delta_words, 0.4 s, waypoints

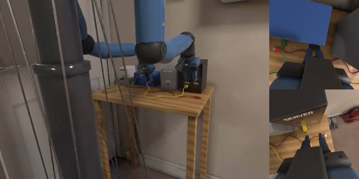R 277 269 959, 23 91 34, 83 0 -57, 33. L 74 316 1156, 21 91 36, 86 0 -51, 15. Base. Camera 369, -2 31 95, 100 6 0

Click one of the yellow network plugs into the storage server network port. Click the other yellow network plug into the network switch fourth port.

R right 3 down 4 near 7 cw 18 L up 1 tipaway 0 open 18
